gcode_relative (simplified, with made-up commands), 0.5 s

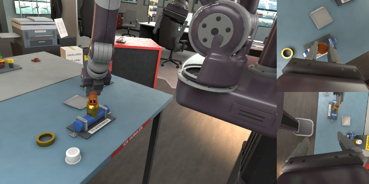R 321 -172 366, 9 46 -88, 94 25 23, 94. L 465 123 150, 42 -29 -86, -56 -83 0, 34. Base. Camera 1 617 490, 42 -79 -44, -85 -51 11

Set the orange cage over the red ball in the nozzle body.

T2 G91 G1 X0.0 Y0.5 Z-2.0 A0.0 B0.0 C0.0 S29.5
